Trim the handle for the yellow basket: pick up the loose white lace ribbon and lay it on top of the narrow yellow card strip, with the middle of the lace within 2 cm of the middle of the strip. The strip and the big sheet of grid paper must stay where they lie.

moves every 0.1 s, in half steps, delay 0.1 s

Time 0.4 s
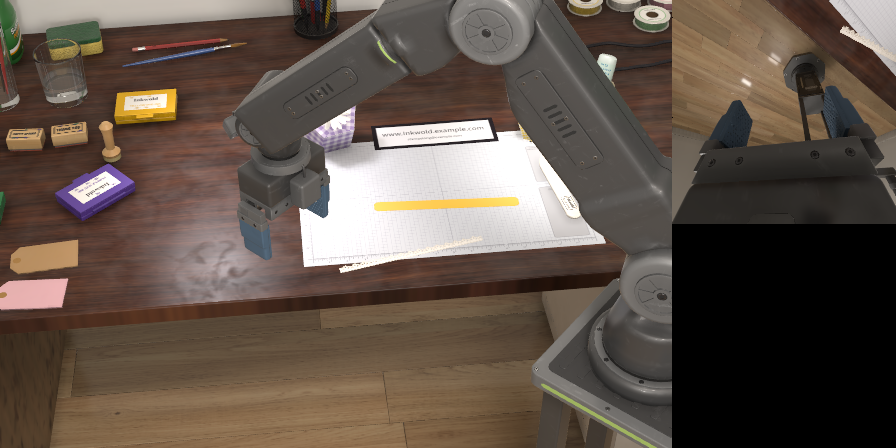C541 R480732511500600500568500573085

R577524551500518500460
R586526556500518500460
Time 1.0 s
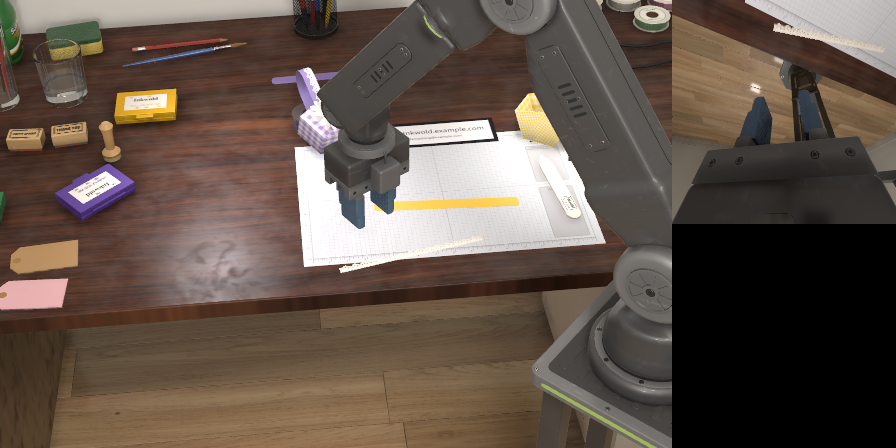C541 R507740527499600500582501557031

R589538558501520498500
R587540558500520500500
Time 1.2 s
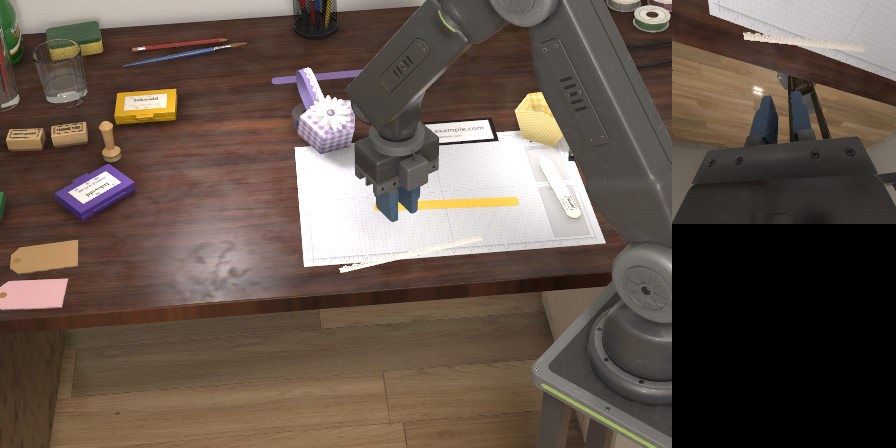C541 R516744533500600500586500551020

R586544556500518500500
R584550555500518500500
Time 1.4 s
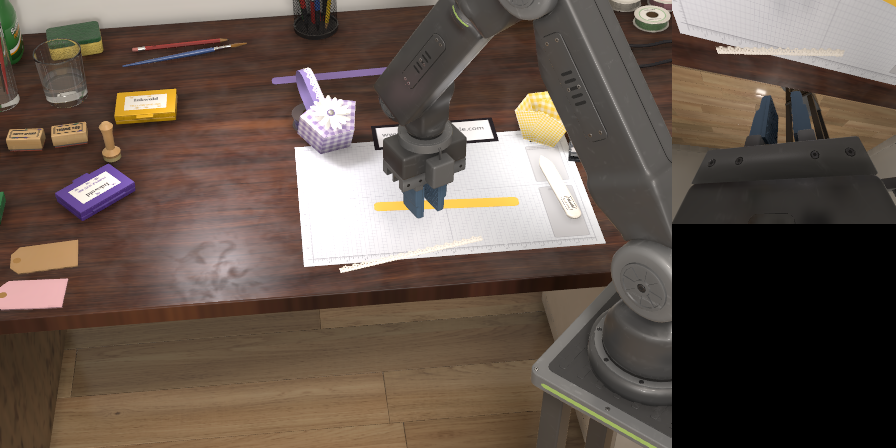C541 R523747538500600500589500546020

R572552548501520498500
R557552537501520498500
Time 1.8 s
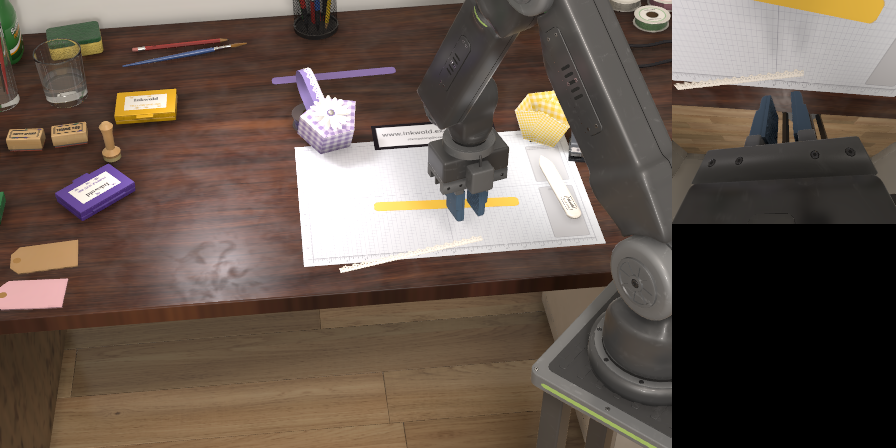C541 R540759548500600499595500532020

R508524507502508501500
R502510501
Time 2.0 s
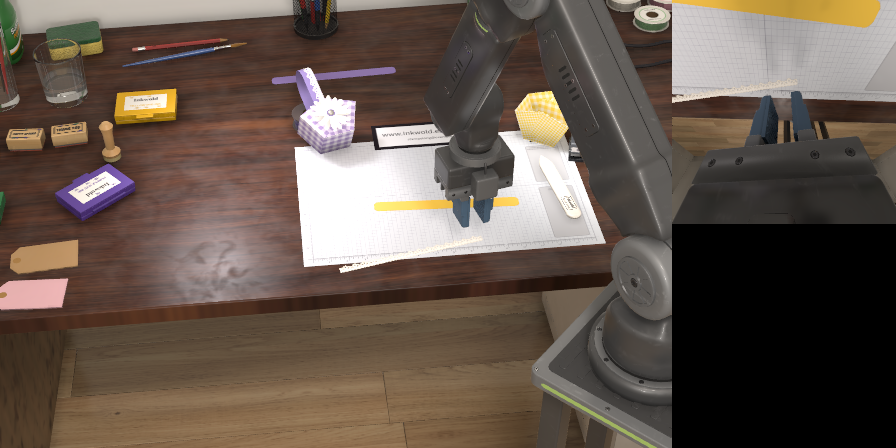C541 R541763549500600499596500529020

hold
hold
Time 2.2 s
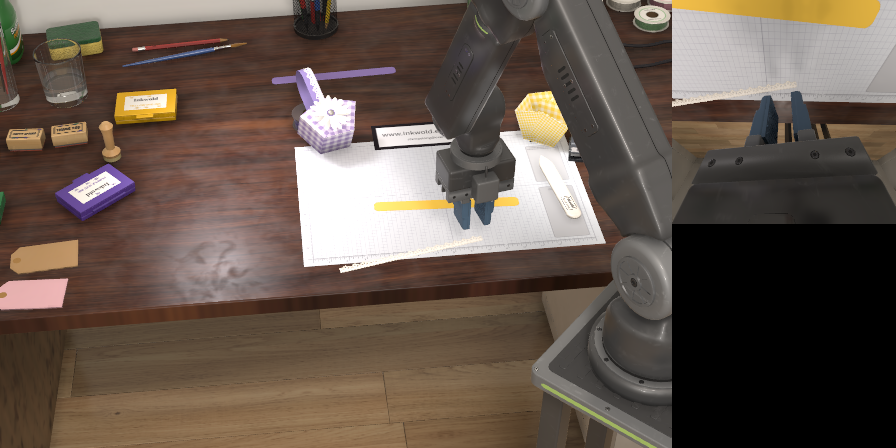C541 R541763549500600500596500528020

R500502500
R499514502
R496528502
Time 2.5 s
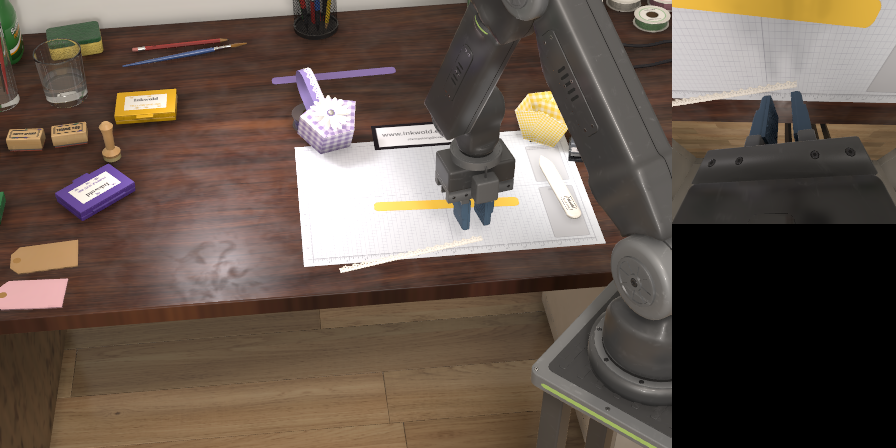C541 R541764549500600500596500528020

R496536502
R497538501
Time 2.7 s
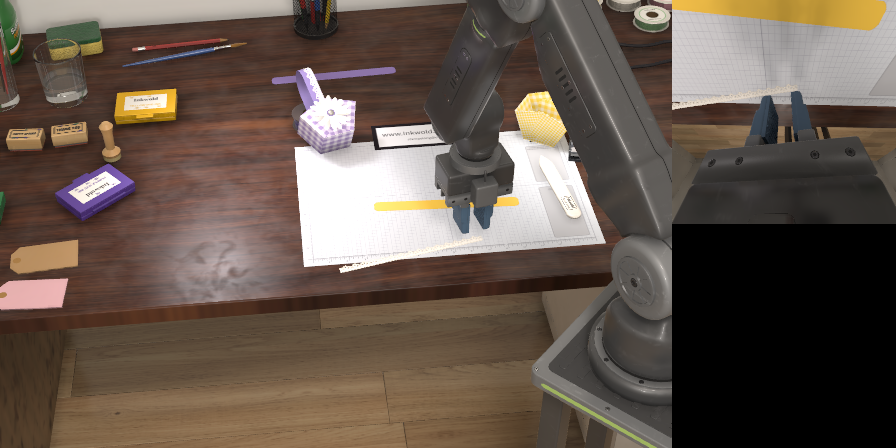C541 R541766550500600500596500528020

R500532500
R500522500
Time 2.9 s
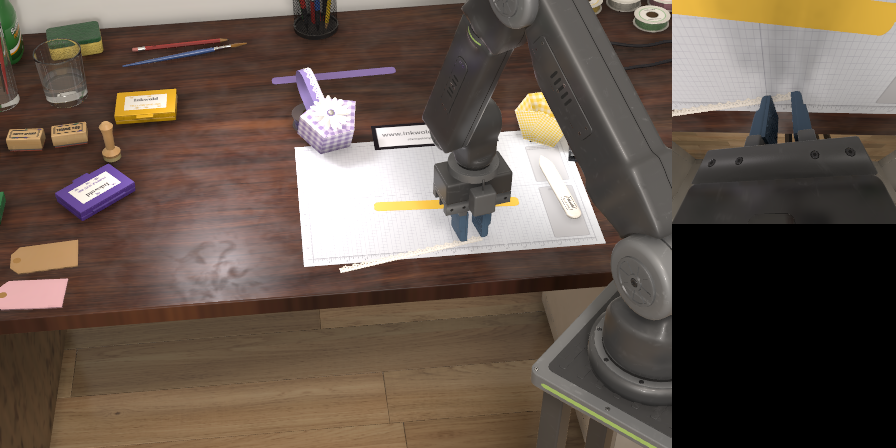C541 R541770550500600500596500528020

R500514500
R500510500
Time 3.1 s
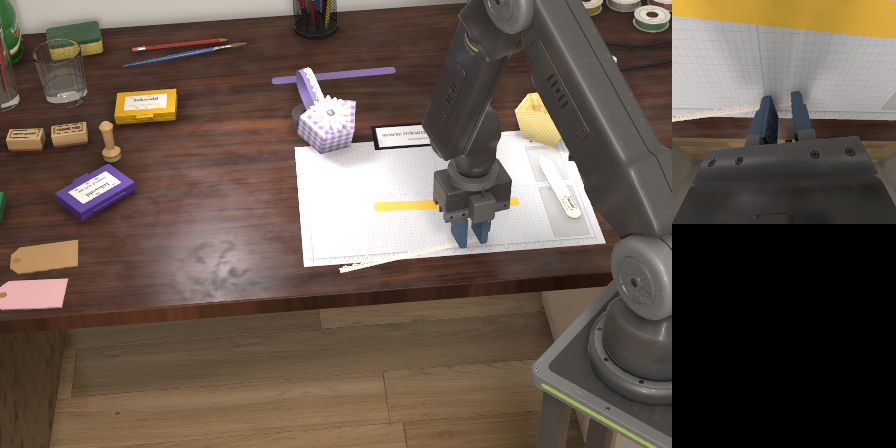C541 R541773550500600500596500528020

hold
R500504500
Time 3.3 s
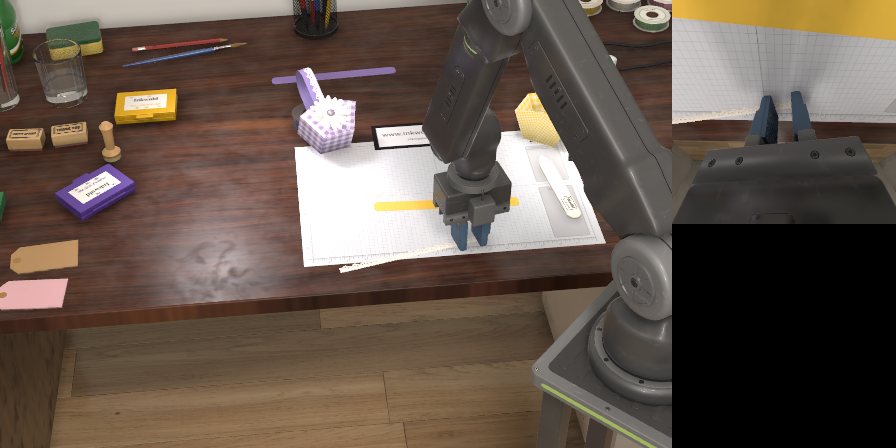C541 R541774550500600500596500528020

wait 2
R500504500500500500490
R500504500500500500490
R500504500500500500490
hold
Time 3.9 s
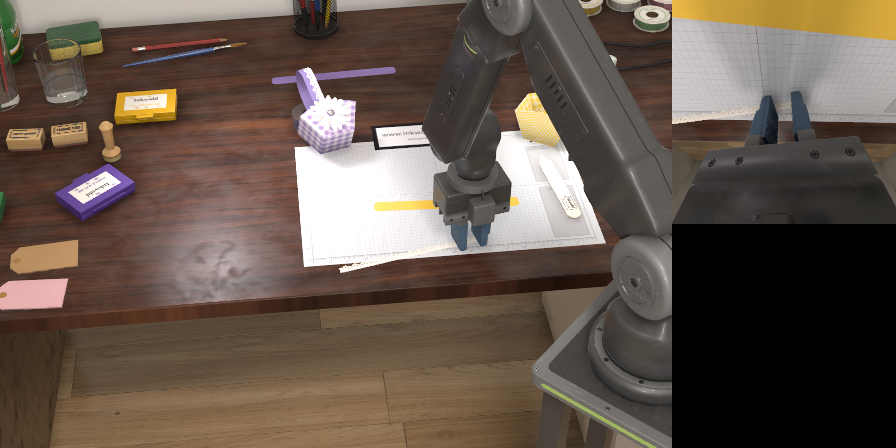C541 R541774550500600500596500528020

R500506500
hold
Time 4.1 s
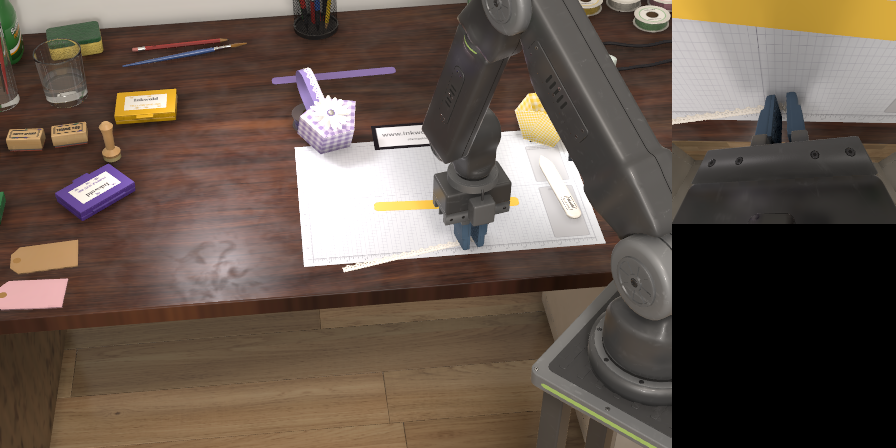C541 R541774550500600500596500528010

R500504500498500499497
R500504500498500499497
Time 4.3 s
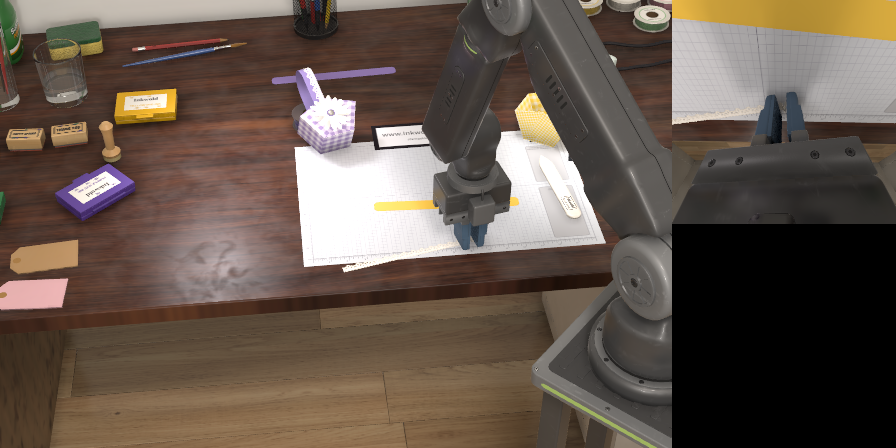C541 R541774550500600500596500528010

R500504500500500500500
hold
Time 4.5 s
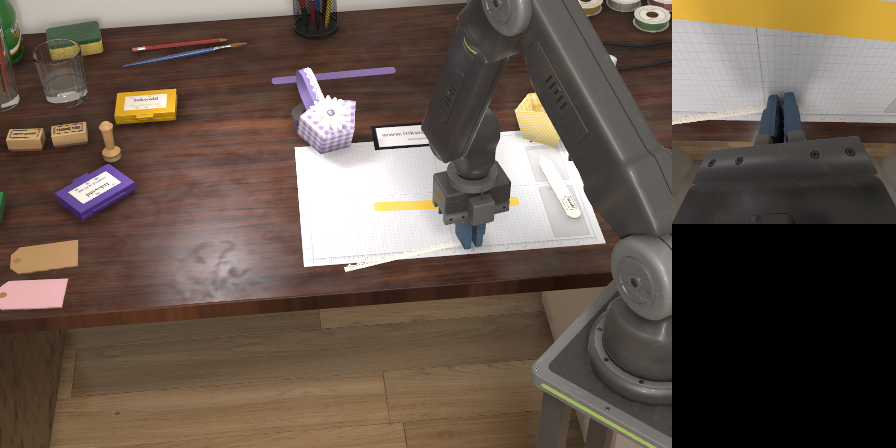C541 R541774550500600500596500528006

R500506500500500500495
hold
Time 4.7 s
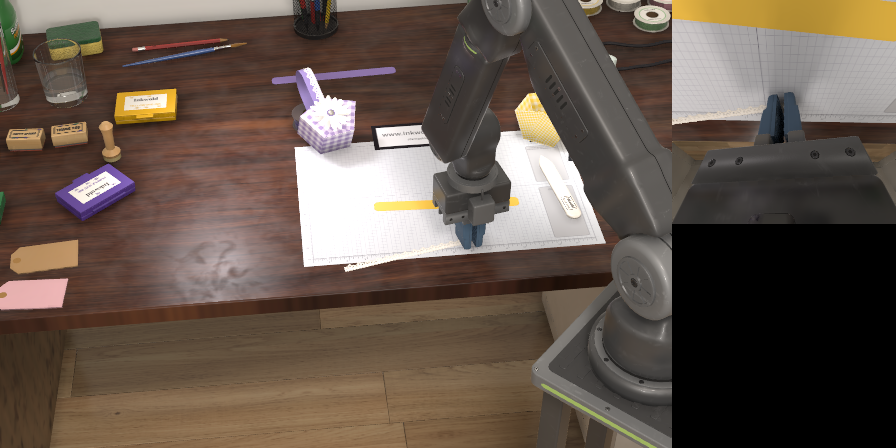C541 R541774550500600500596500528002

R501504498
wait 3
R498490499500502500500
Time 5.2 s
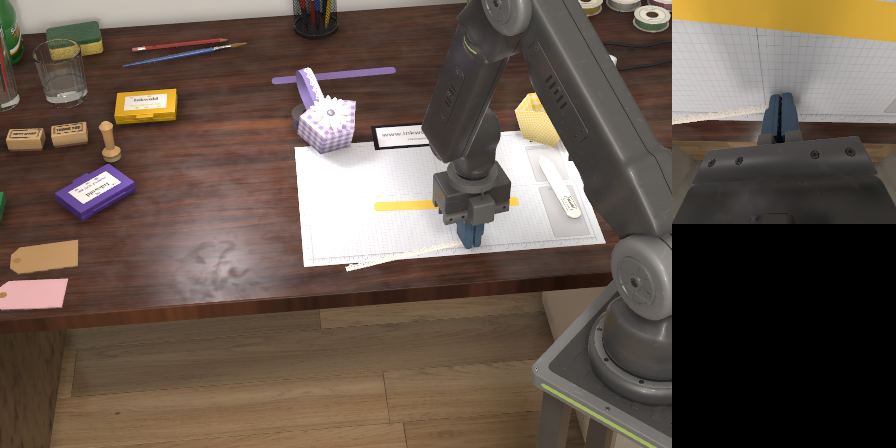C541 R541774550500600500596500528001

R498474499500504500500
R496452500500508500500
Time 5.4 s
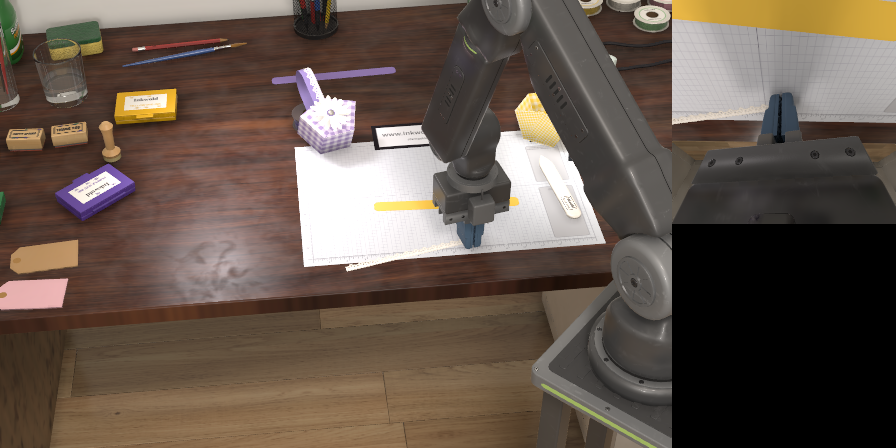C541 R541774550500600500596500528001

R493436501500510500500
R486418504500508500500
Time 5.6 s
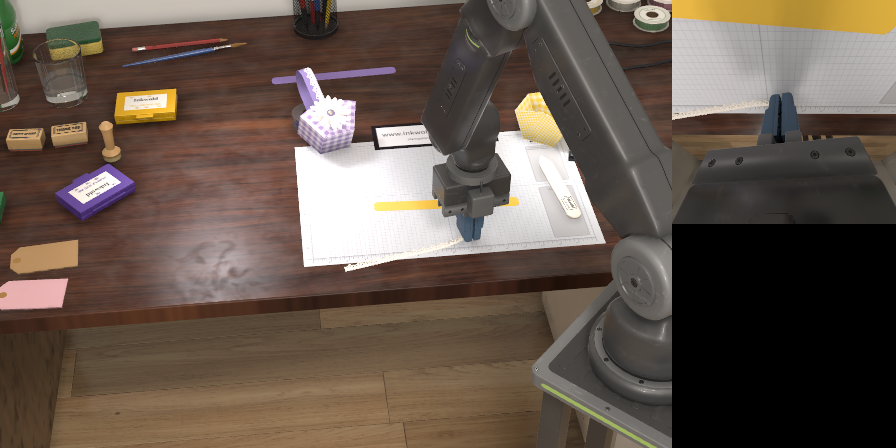C541 R540769550500600500597500525001

R481406510500508500500
R474400513498510499500
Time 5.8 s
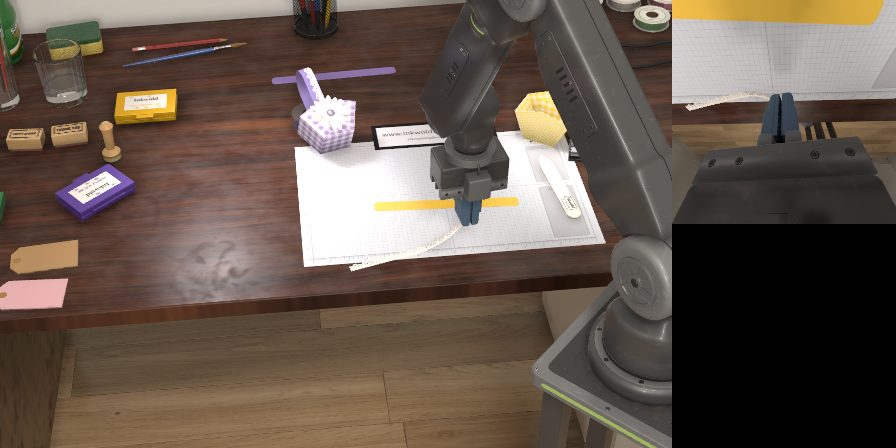C541 R539763550500600500597500522001

R470402517498510499500
R461408524500508500500
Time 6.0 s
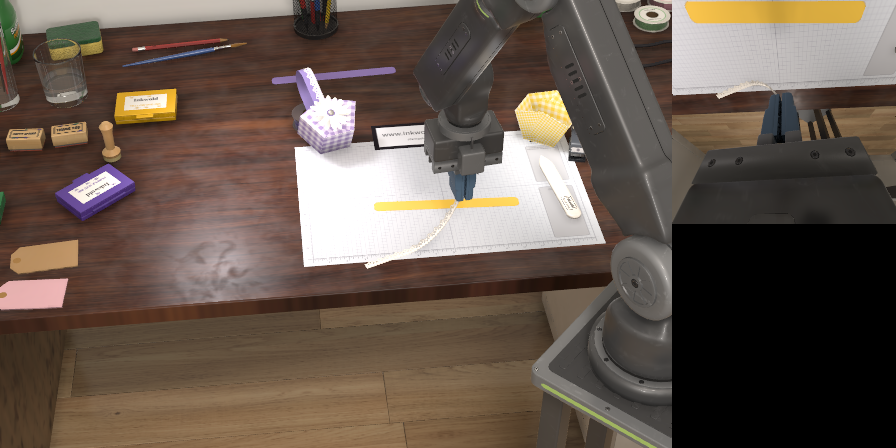C541 R537752551500600500598500519001

R454414529500508500500
R445422536500510500500
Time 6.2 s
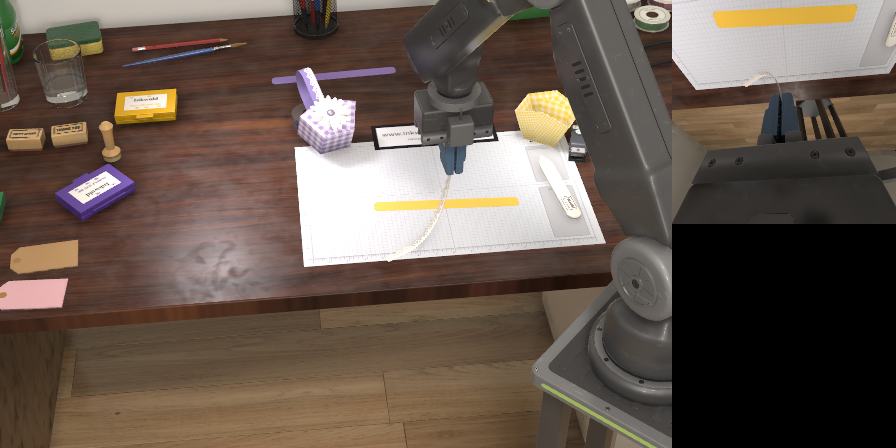C541 R534742553500600500599500516001

R438432541500510500500
R431450544500510500500
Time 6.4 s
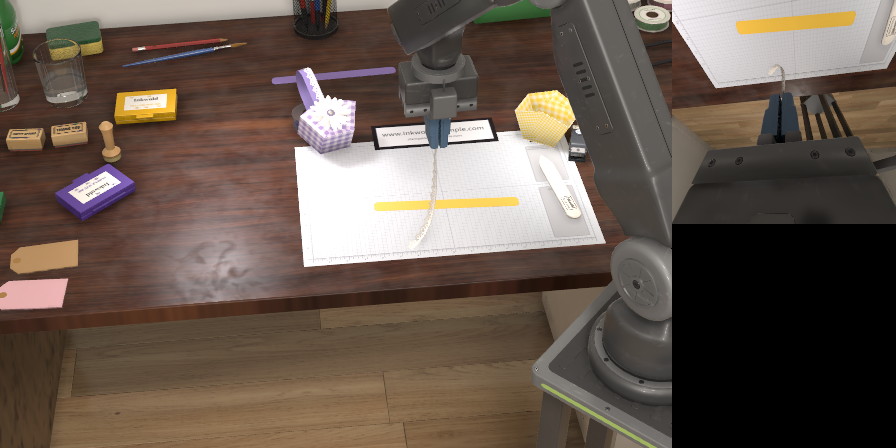C541 R527731558500600500599500512001

R429468545500508500500
R436486540500508500500
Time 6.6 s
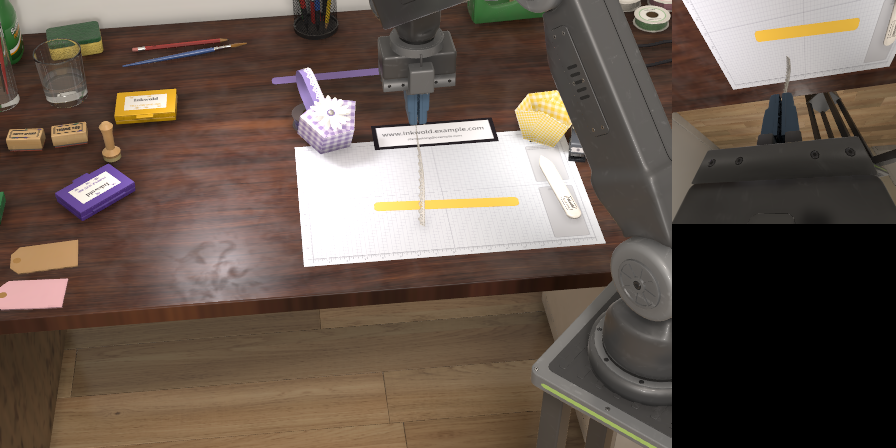C541 R520725562500600500600500508001

R449496533500508500500
R464502523501508503500
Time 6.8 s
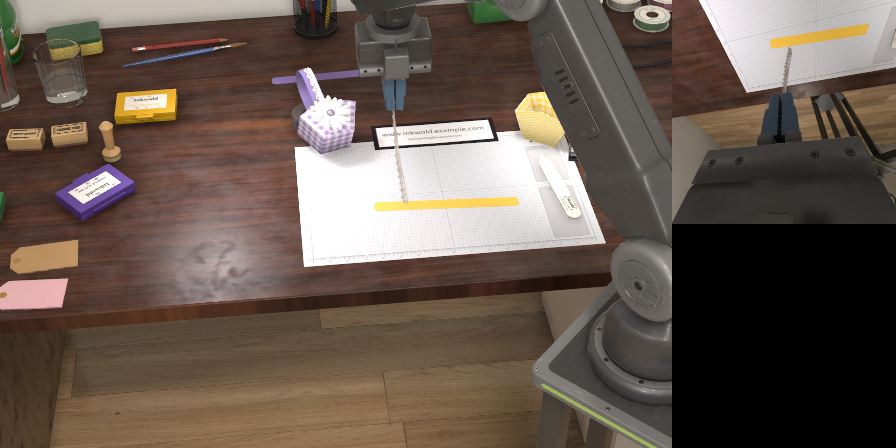C541 R515724566501600500600500506001

R476504514501506503500
R489502507
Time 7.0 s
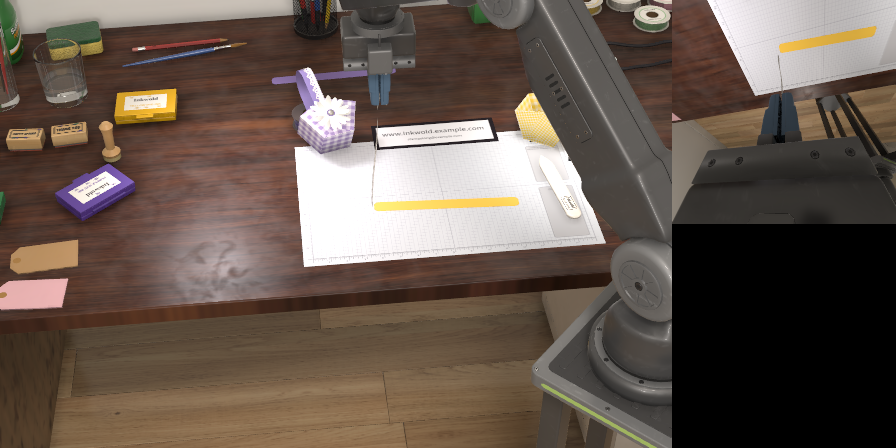C541 R509724569500600500600500503001

hold
R500500500
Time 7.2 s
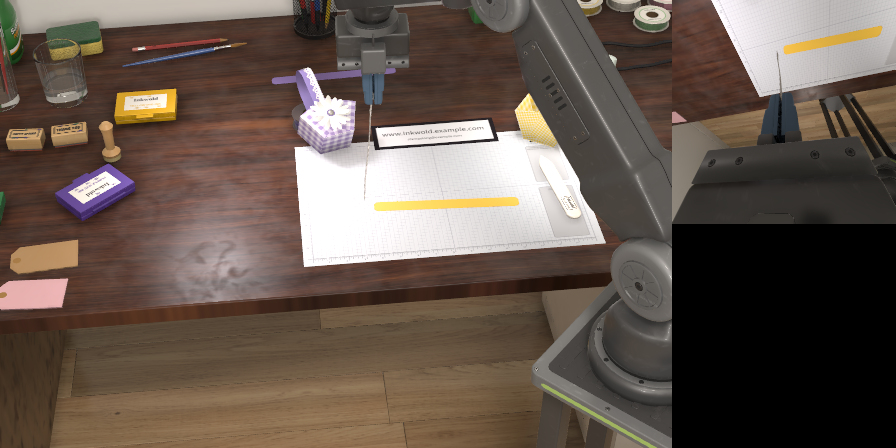C541 R508724570500600500600500502001

hold
hold
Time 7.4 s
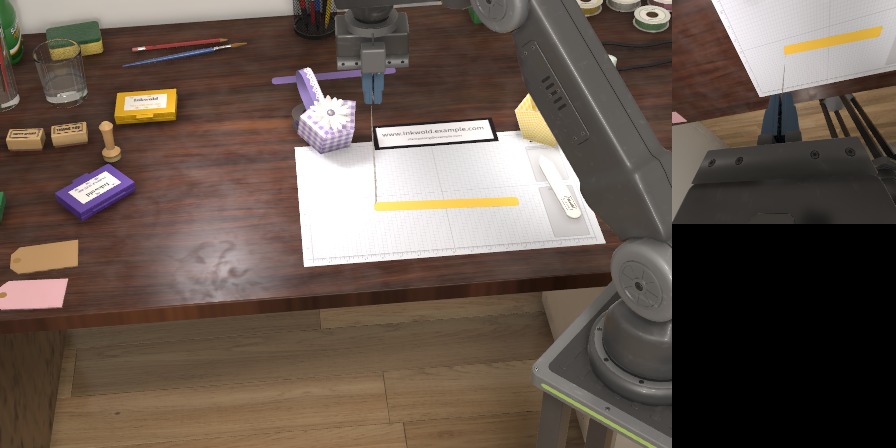C541 R507724570500600500600500502001

hold
R506514501
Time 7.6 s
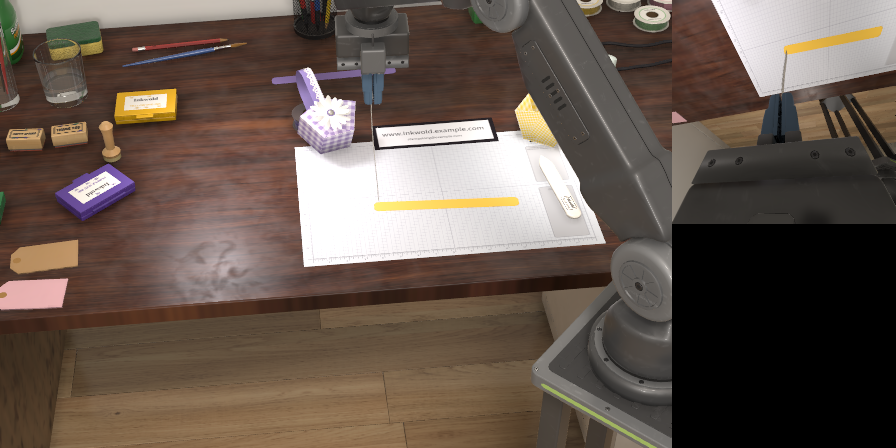C541 R507724570500600500600500502001

R515530502
R534542501
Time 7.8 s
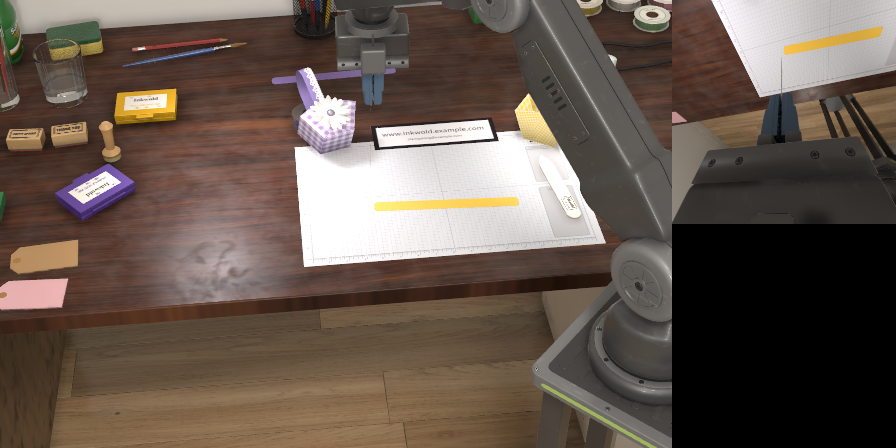C541 R508725570499600500600501502001

R550546501
R564554502
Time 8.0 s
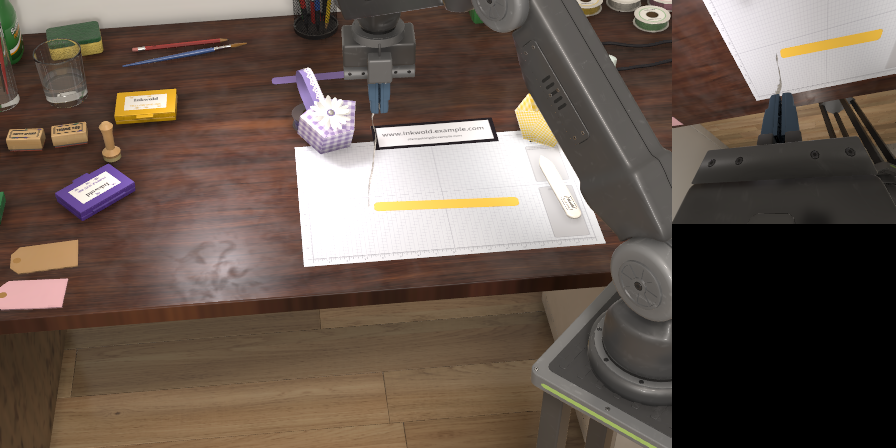C541 R510728570500600500600500502001

R570558503
R572562502
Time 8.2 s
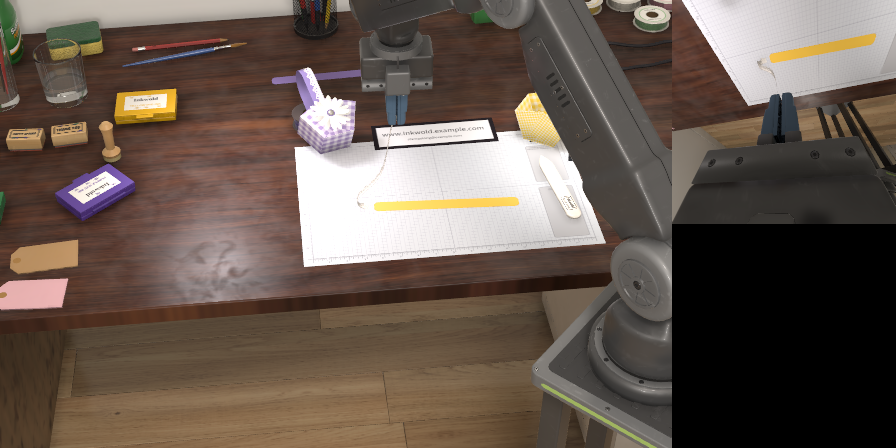C541 R515733570499600500600501502001

R573564500
R571566501
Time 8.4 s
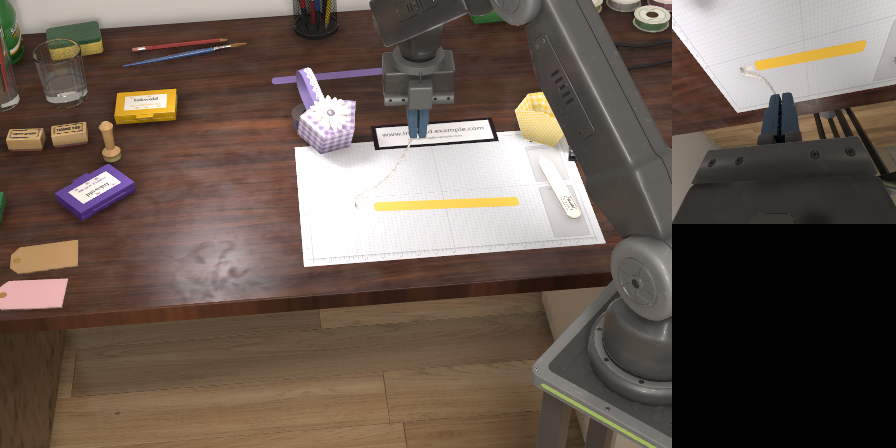C541 R525741571499600500600501502001

R569566500
R568568502
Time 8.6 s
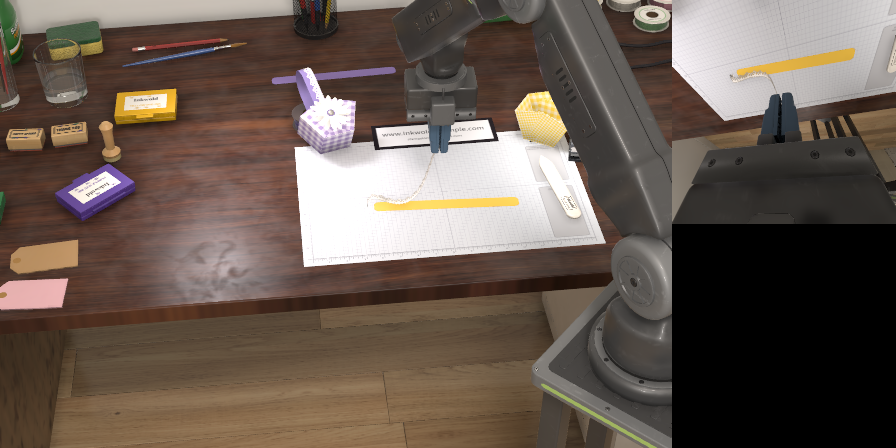C541 R532748570499600500600501502001

R566570501
R561568502
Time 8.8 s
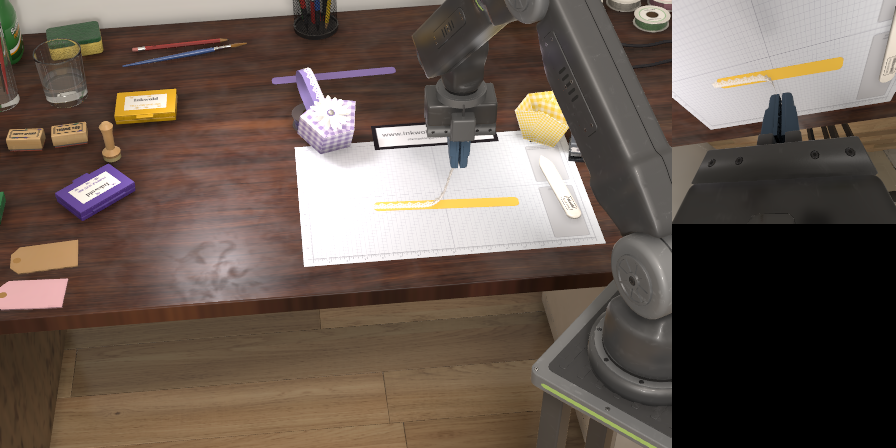C541 R540755571499600500600501502001

R555562501
R546552501
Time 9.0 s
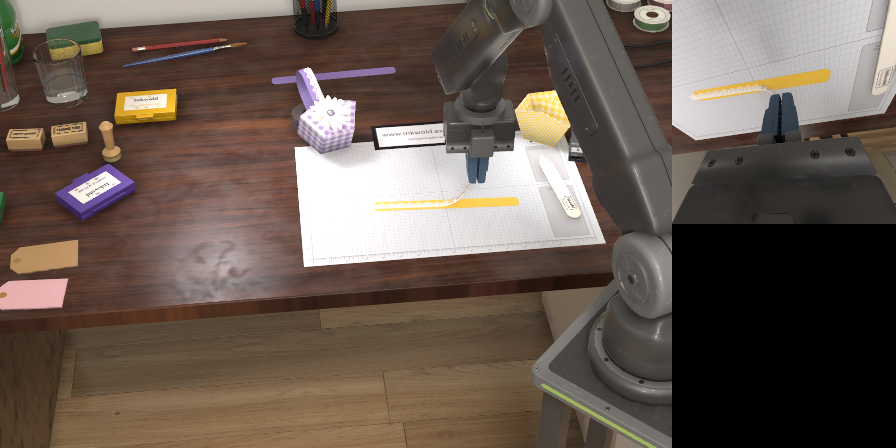C541 R546762571499600500600501502001

R534542501
R522528501
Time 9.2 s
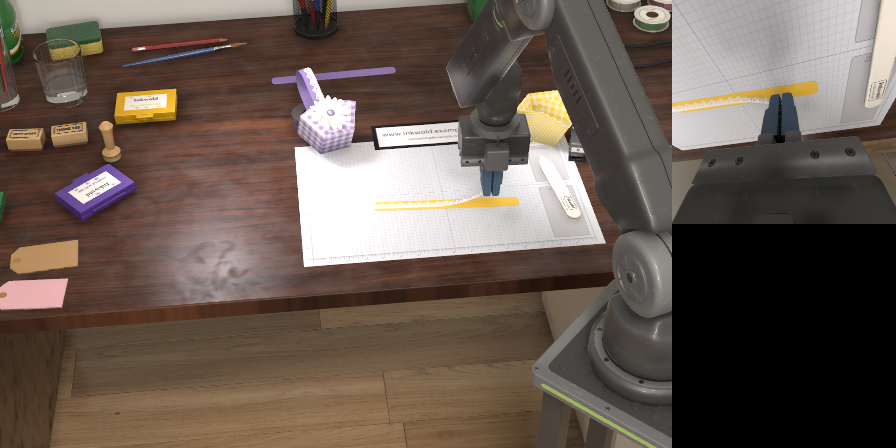C541 R551768571499600500600501501001

R516518500
R507508499
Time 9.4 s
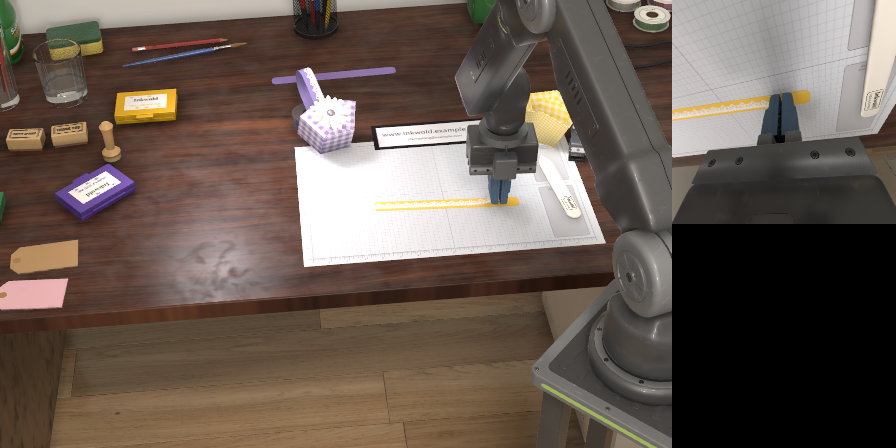C541 R554772571499600500600501502001

hold
R500500500
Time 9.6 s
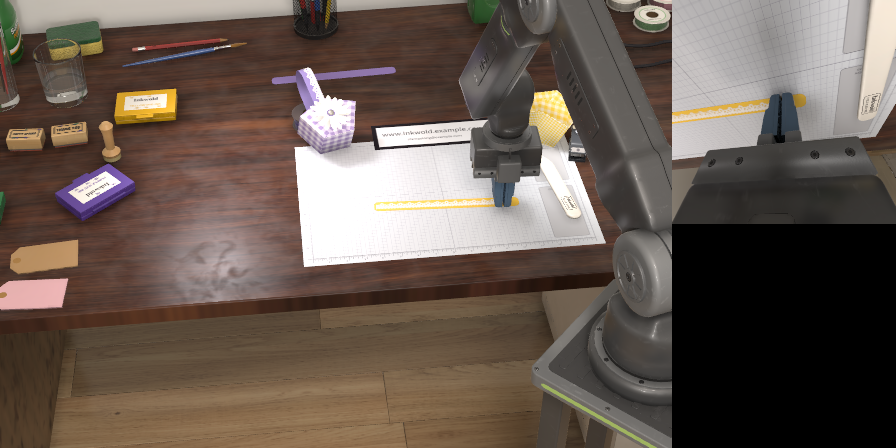C541 R555773571500600500600500502001

hold
hold
R500500500500500500528
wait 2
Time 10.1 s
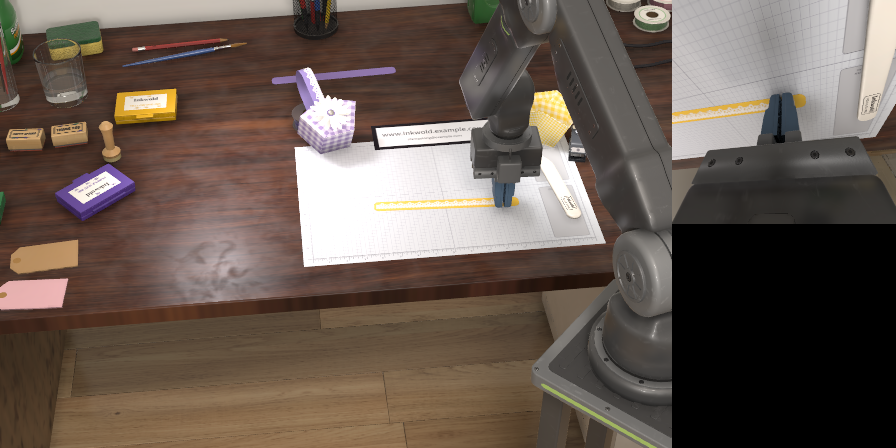C541 R555773571500600500600500502001

hold
hold
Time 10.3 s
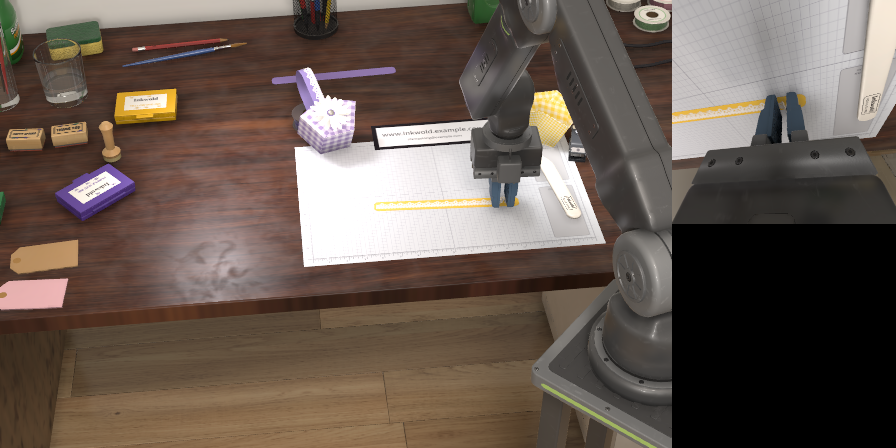C541 R555773571500600500600500502015

hold
hold
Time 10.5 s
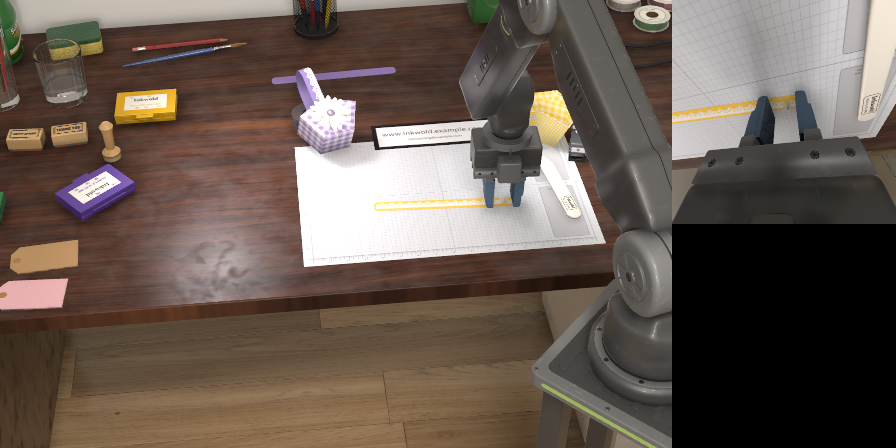C541 R555773571500600500600500502029

hold
R500492500500500500530
R500480500
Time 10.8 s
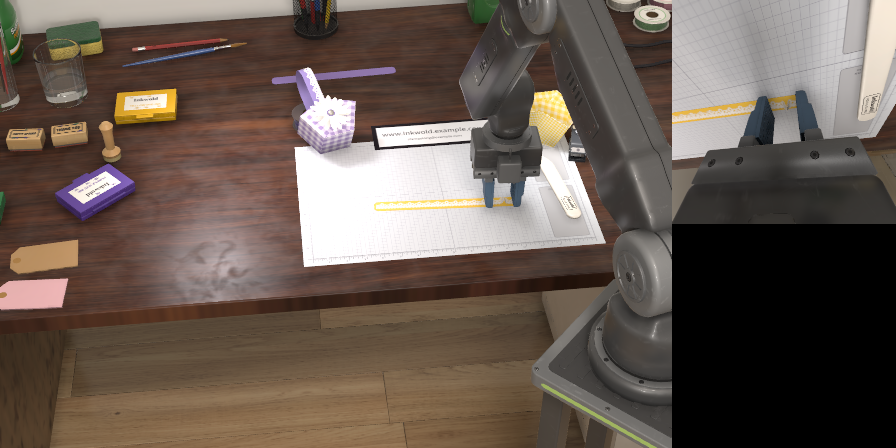C541 R555773571500600500600500502029

R500458500500500500540
R500434500500500500540
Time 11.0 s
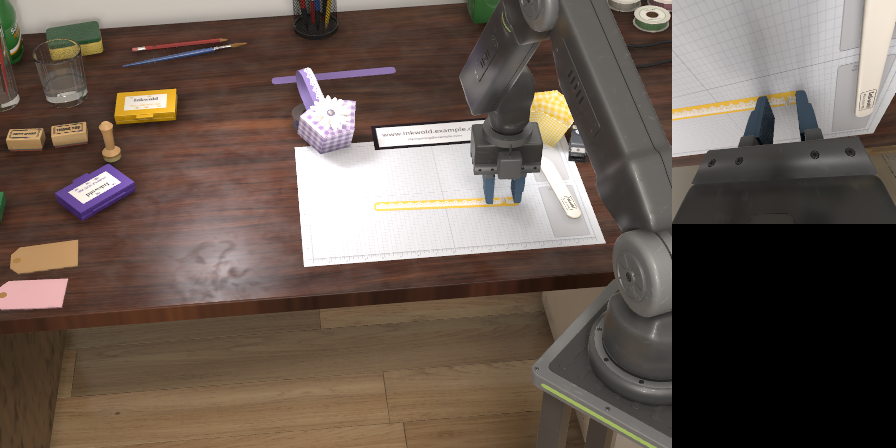C541 R555770571500600500600500502029

R499416502500500500540
R500410500500500500540
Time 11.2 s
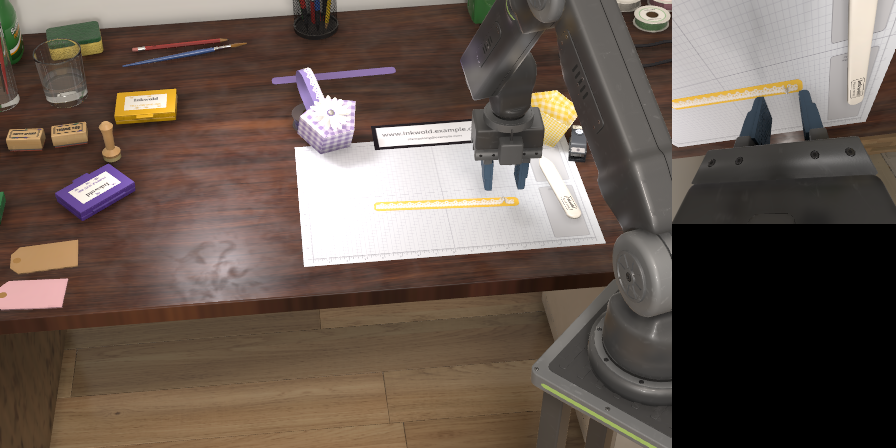C541 R555764571500600500600500502036

R500418500500500500540
R500434500498500499540
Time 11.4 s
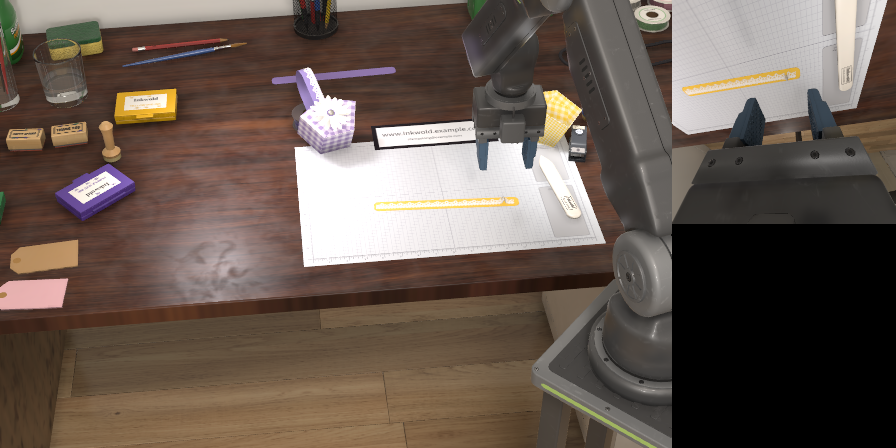C541 R555753571499600500600501502059

R500458500
R500482500
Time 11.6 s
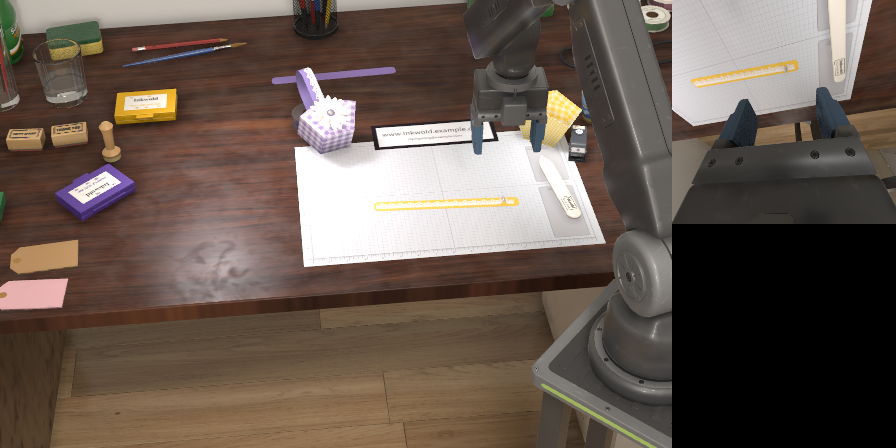C541 R555746571500600500600500502077

hold
hold
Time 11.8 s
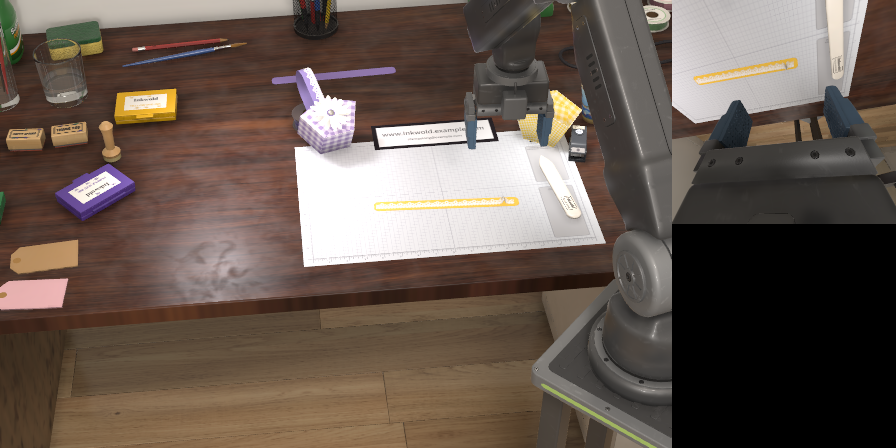C541 R555745571500600500600500502094

hold
hold
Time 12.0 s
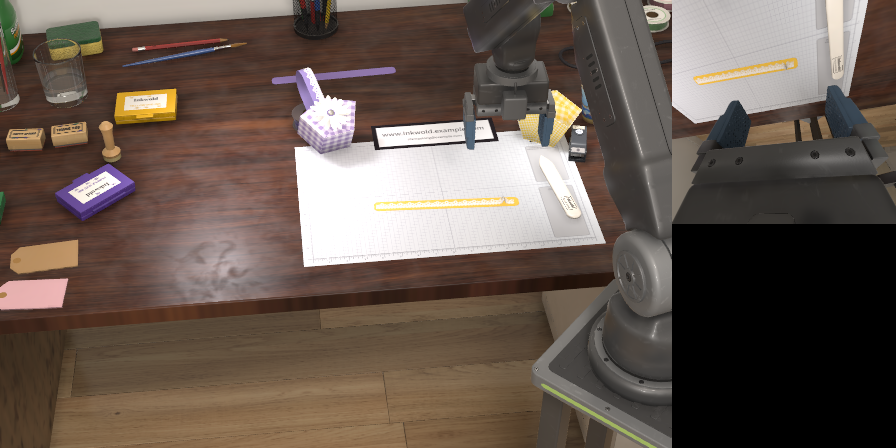C541 R555745571500600500600500502094

hold
hold
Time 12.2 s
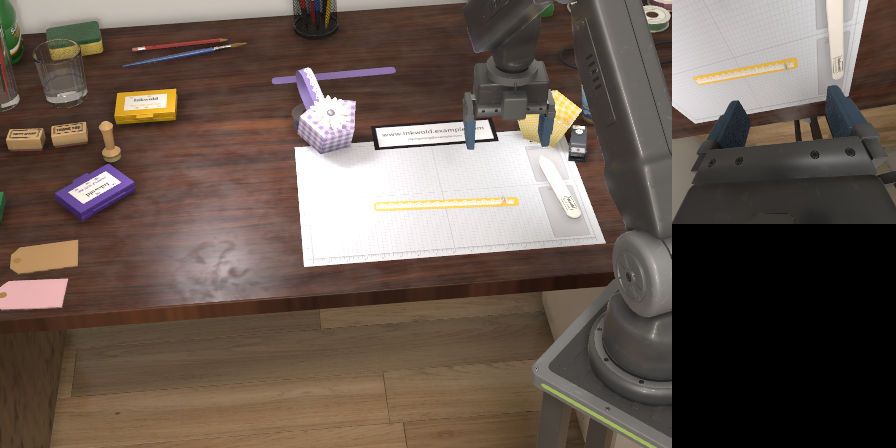C541 R555745571500600500600500502094

hold
hold
